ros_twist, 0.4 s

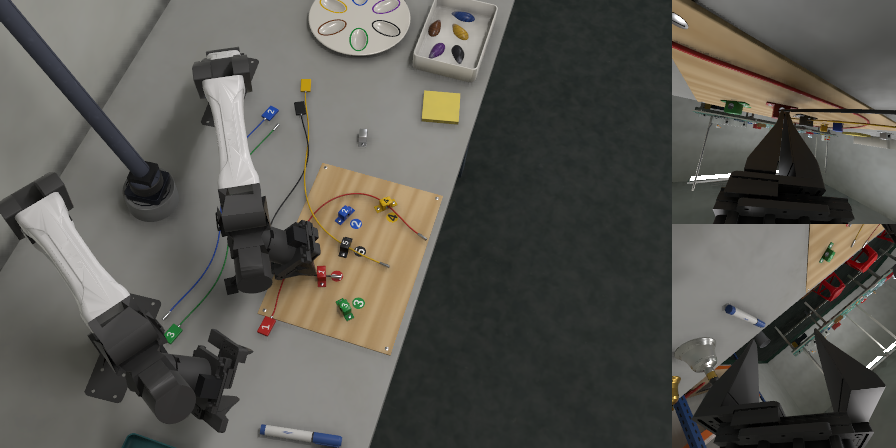R 302 -344 132, 71 32 -63, 7 86 51, 75. L 342 -89 24, 68 28 -68, -37 93 0, 3. Camera 578 -748 1340, -14 50 -86, 97 25 -1

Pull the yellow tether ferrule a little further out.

right_twist: {linear: {x: 0.000, y: 0.000, z: 0.000}, angular: {x: 0.00, y: 0.00, z: 0.00}}
right_gripper: {position: 0.075}
left_twist: {linear: {x: 0.005, y: -0.001, z: -0.001}, angular: {x: -0.01, y: 0.02, z: -0.01}}
left_gripper: {position: 0.046}
